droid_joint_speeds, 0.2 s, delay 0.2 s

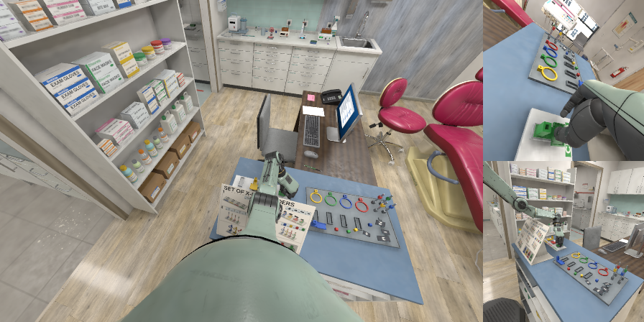R joints 13 39 39 -33 -94 112, 610 -246 51, -3 3 -100, -56 -83 -1, 12, tips 18 34 149, 20 79 150, 8 53 89, -13 48 79. Torso joints 819. Base. Camera 104 4 944, 64 2 -77, 3 -100 0

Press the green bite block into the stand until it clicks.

[0.01, 0.02, -0.04, 0.00, 0.03, 0.01, 0.88, 0.008, -0.003, 0.001, 0.000, 0.000, 0.000, 0.000, 0.000, 0.000, 0.000, 0.000, 0.000, -0.002, 0.000, 0.000, 0.00]
